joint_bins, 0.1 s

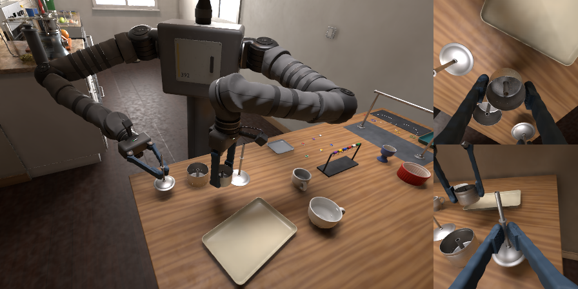R joints 66 55 -100 124 -27 -16 -80, 483 -17 85, 48 84 -26, 87 -50 0, 6. L joints 78 42 -74 113 -140 125 -88, 476 167 110, 1 0 -100, 92 -39 1, 58. Camera 946 204 553, -81 -10 -58, -17 98 6

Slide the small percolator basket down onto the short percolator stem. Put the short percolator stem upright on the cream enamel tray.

132 121 126 126 135 123 128 0 136 121 130 121 130 134 135 107
